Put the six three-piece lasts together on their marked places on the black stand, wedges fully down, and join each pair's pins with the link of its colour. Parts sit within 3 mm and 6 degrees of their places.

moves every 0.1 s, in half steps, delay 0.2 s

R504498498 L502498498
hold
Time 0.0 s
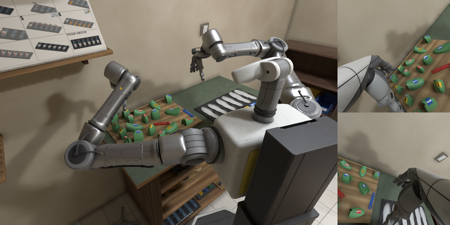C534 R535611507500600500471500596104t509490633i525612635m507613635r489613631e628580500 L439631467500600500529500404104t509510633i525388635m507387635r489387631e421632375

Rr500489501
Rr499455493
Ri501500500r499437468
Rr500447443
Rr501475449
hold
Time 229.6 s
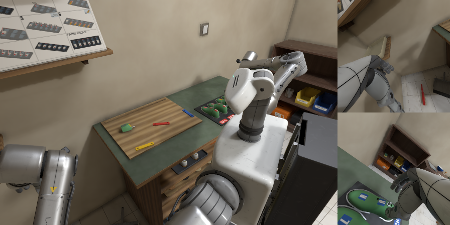C534 R645661584500600500580500560050t513518634i526584636m507584635r489543569e648592483 L401630338500600500584500446104t509510633i525388635m507387635r489387631e447632257

hold
Rr500500501
R500496498
R498484496
R489474493502498502500
R458476479502494504500
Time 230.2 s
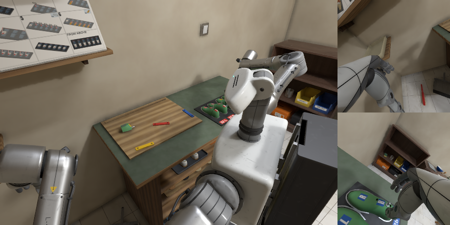C534 R645660584500600500580500560050t513518634i526584636m507584635r489543571e648592483 L401630338500600500584500446104t509510633i525388635m507387635r489387631e447632257

R423484461502488506500
R394492447503482508500e521506479
R376494441503478510500
R367496437501478512500
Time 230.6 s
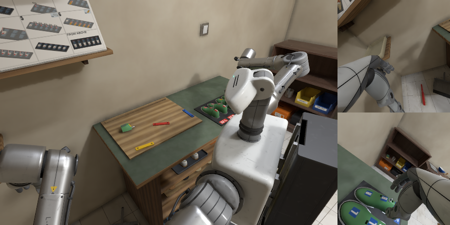C534 R636656581498600501577501564050t513518634i526584636m507584635r489543571e650592480 L401630338500600500584500446104t509510633i525388635m507387635r489387631e447632257

R365498435501478514500
R367498437501478514500
R367498437499478512500e491506515
R367500437499478512500e484508523
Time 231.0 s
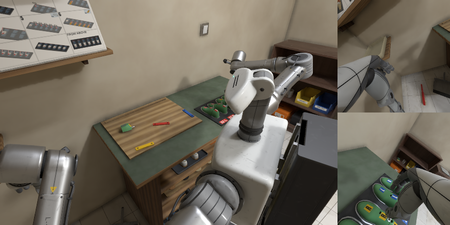C534 R609656569491600503566504575050t513518634i526584636m507584635r489543571e653592477 L401630338500600500584500446104t509510633i525388635m507387635r489387631e447631257

R367500439499478512500e476504530
R367500437499478512500e470500534
R365498437497476514500e461498541
R365498437497476514500e453498545
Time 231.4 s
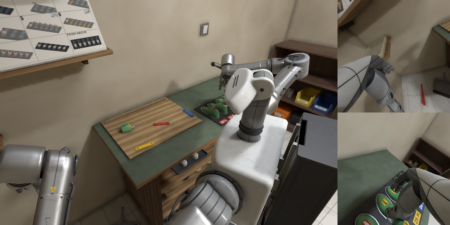C534 R582656556483598502554508584050t513518634i526584636m507584635r489543571e650593481 L401630338500600500584500446104t509510633i525388635m507387635r489387631e447632257

R367500439497478512500
R365500439497478512500
R367500439497478512500
R367500437497478512500
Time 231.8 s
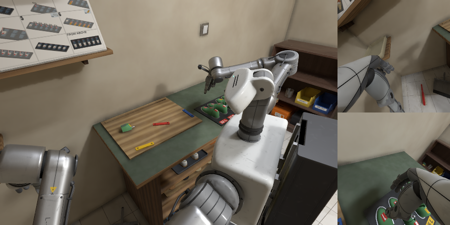C534 R553656543475597498538512591050t513518634i526584636m507584635r489543571e640592490 L401630338500600500584500446104t509510633i525388635m507387635r489387631e447631257

R367500437497478512500
R367498439495478512500
R368498441495478512500
R368498441495478512500e396494537
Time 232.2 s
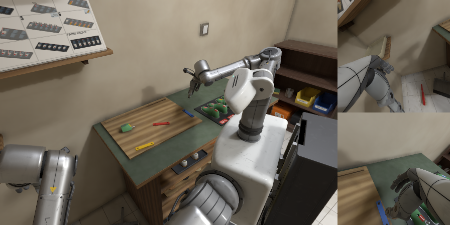C534 R525656531468594491523517596050t513518634i526584636m507584635r489543571e624591501 L401630338500600500584500446104t509510633i525388635m507387635r489387631e447631257

R367500439495476512500e390494532
R368498441495478512500e388496526
R368498441495478512500e385502520
R368500441495478512500e383504512
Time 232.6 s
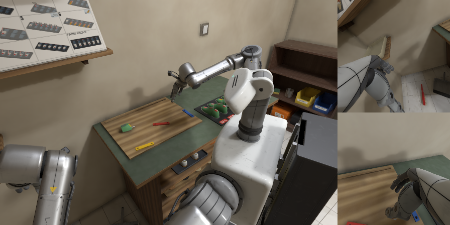C534 R497656518463591482506521598050t513518634i526584636m507584635r489543571e603590509 L401630338500600500584500446104t509510633i525388635m507387635r489387631e447631257

R368502441495478510500
R368506441493478511500
R368512443493478511500
R372522445493480511500e383528488
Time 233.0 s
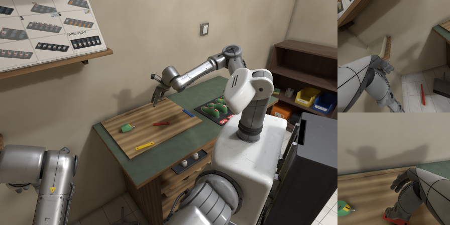C534 R469656505461588473489525596050t513518634i526584636m507584635r489543571e579590512 L401631338500600500584500446104t509510633i525388635m507387635r489387631e447631256

R374532445493480511500e384534482
R388554452493482511500e396548481
R407570460495486508500
R442568478496492506500
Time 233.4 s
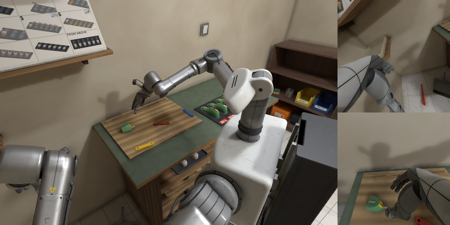C534 R441661493461584462473529592050t513518634i526584636m507584635r489543571e555595510 L401631338500600500584500446104t509510633i525388635m507387635r489387631e447632256

R475552492
R498528500500500504500
hold
hold
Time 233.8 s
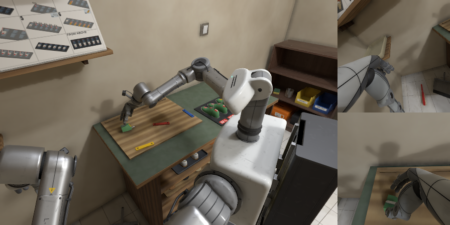C534 R427674487462581456465531588050t513518634i526584636m507584635r489543571e542605507 L400631338500600500584500446104t509510633i525388635m507387635r489387631e447632256

hold
hold
hold
R504498502
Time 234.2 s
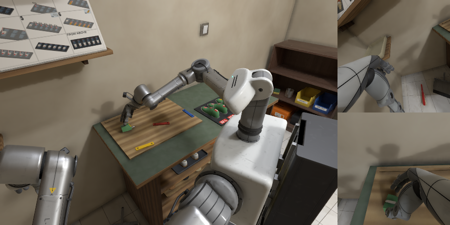C534 R427675487461581456465531588050t513518634i526584636m507584635r489543571e542607508 L401631338500600500584500446104t509510633i525388635m507387635r489387631e447632256

R504498504
R504498504
hold
hold
R504506498
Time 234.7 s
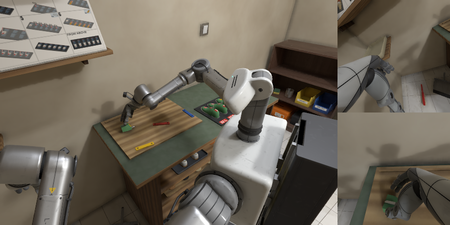C534 R428675487461581456465531588050t513518634i526584636m507584635r489543571e542607508 L401631338500600500584500446104t509510633i525388635m507387635r489387631e447632256

R504514496
R506522494
R505526492
R507526491
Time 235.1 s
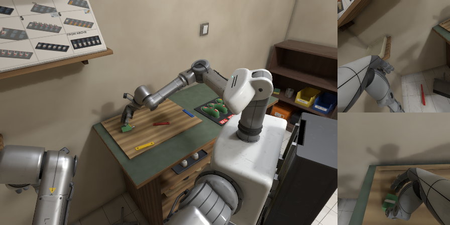C534 R428677487461581456465531589050t513518634i526584636m507584635r489543571e542608508 L401631338500600500584500446104t509510633i525388635m507387635r489387631e447632256

R506520494
R504510496
hold
hold
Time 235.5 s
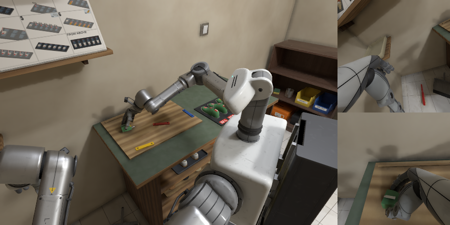C534 R429682485461581456465531588050t513518634i526584636m507584635r489543571e542611508 L401631338500600500584500446104t509510633i525388635m507387635r489387631e447632256

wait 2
Rt500502500i500498500m499498500
Rt501505500i500495500m499495500
Ri500495500m500495500
Rt501505500i500495500m500495500
Rt501504500i500495500m500495500
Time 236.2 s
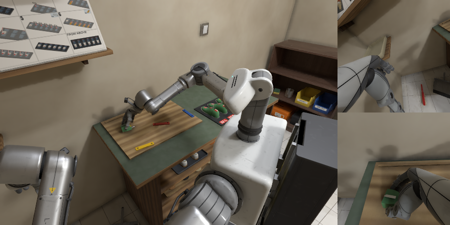C534 R429682485461581456465531588044t514520634i526581636m507581635r489543571e542612508 L401631338500600500584500446104t509510633i525388635m507387635r489387631e447632256

Rt500499500i500499500m500495500
Rm500495500
Rt500506499i499496499m500498499
Rt502519496i499491498m500494497r500500497
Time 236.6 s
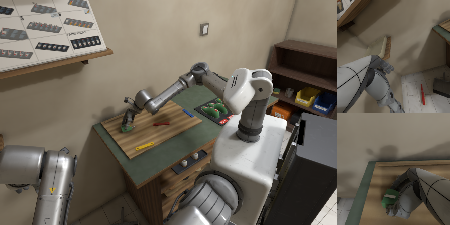C534 R429682485461581456465531588039t514521634i526578636m507576636r489543571e542612508 L401631338500600500584500446104t509510633i525388635m507387635r489387631e447632256

Rt503529493i499486497m500490496
Rt503530491i499485496m499487495r500500497
R502492502t503529491i498484496r500500497e498490498
R502482502t503528491r500500497
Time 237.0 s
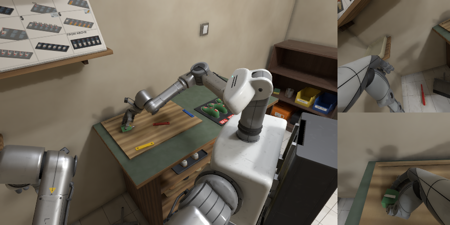C534 R429682485461581456465531588036t514524634i526577635m507575635r489543569e542612508 L401631338500600500584500446104t509510633i525388635m507387635r489387631e447632256

R502464500t502528492r500500497
R504450498502498496500t502528492r500501497
R500442498511492485500t502528492r500501497
R496444496520488473500t502528492r500501497
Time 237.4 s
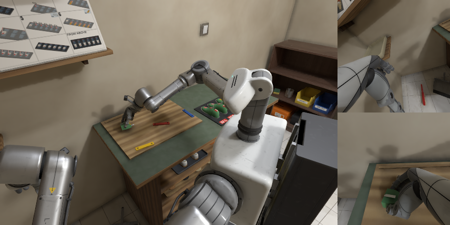C534 R428678485461581457465531589035t514524634i526577635m506575635r489543565e542609508 L401631338500600500584500446104t509510633i525388635m507387635r489387631e447631256

R493456492526486464500t502528492r500501497
R493470492529484462500t502528492e430448447
R493480492531482460500t502528492r500501499
R493486492531482460500t502528492r500502499
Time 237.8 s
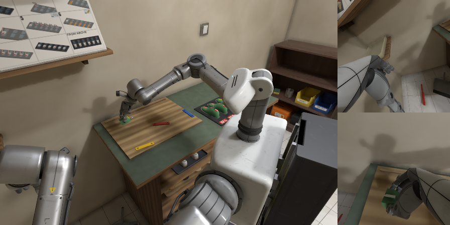C534 R428669485481592466463525589035t514524634i526577635m506575635r489545561e535598503 L401631338500600500584500446104t509510633i525388635m507387635r489387631e447631256

R495492492533482462500t502528492
R495498492535482461500t502528492m500487496
R495500492536484463500t502528492
R495504490536484463500t502528492e429504427
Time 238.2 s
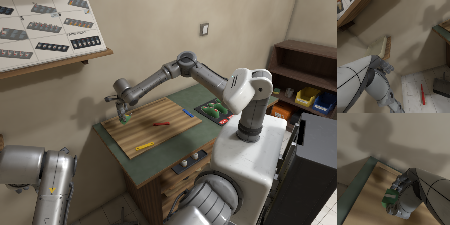C534 R428667484511599487457516589035t514524634i526577635m506575635r489547560e521591491 L401631338500600500584500446104t509510633i525388635m507387635r489387631e447631256

R495510490536482463500t502528492e433512427
R495516490536482465500t502528492e435520426
R497528492536484467500t502528492
R497538492532486472500t502528492
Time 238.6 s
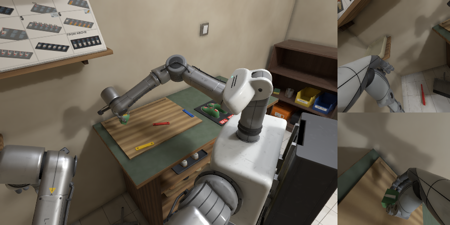C534 R427668483536592514449507586035t514524634i526577635m507575635r489547560e508591478 L401631338500600500584500446104t509510633i525388635m507387635r489387631e447631256

R500542494523488480500t502528492
R502540498513494489500t502528492
R504524502t501528492
R504508500502498500500t501528492
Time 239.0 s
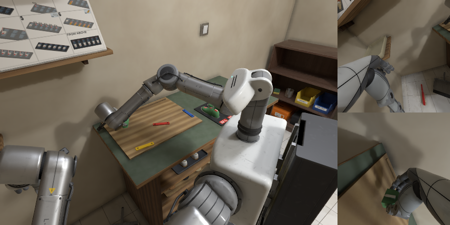C534 R427675483550580534442501582035t514524634i526577635m507575635r489547560e498598466 L401631338500600500584500446104t509510633i525388635m507387635r489387631e447631256

Rt501528492
Rt501528492
Rt501528492
R502502500t501528492
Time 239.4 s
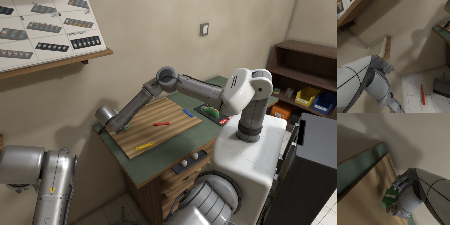C534 R427678483550579536442500581035t514524634i526577635m507575635r489547560e497600465 L401631338500600500584500446104t509510633i525388635m507387635r489387631e447631256

R504508500t501528492
R504514500t501528492
R504516502500502502500t501528492
R504514502t501528492
R504508500t501528492
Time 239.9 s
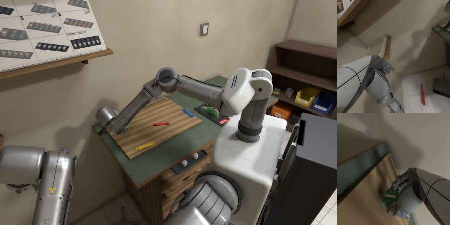C534 R427679483550579536442500581035t514524634i526577635m507575635r489547560e497601465 L401631338500600500584500446104t509510633i525388635m507387635r489387631e447631256

R502504500t501528492
R502500500t501528492
Rt501528492
Rt501528492
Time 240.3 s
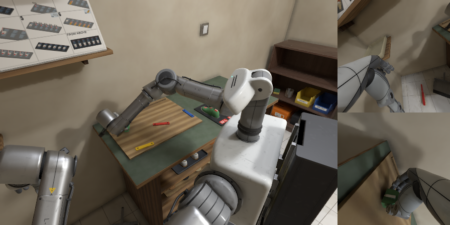C534 R427682483550579536442499582035t514524634i526577635m507575635r489547560e497603465 L401631338500600500584500446104t509510633i525388635m507387635r489387631e447631256

Rt500521495i499488498m500490497
Rt500507499i500496499m500497499
Rt500499500i500501500m500501500
hold
Ri500501500m500501500
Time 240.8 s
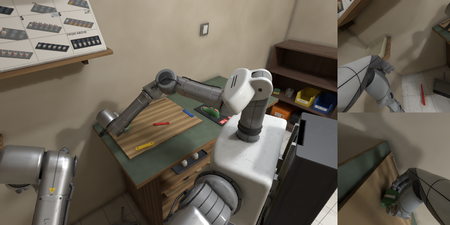C534 R427682483550579536442499582037t514523634i526577635m507575635r489547560e497603465 L401631338500600500584500446104t509510633i525388635m507387635r489387631e447631256

Rt500500499i500501500m500501500
Rt500498500i500503500m500503500
Rt499494500i499507500m500507500r500498503
Rt499492500i500509500m500510500r500497507
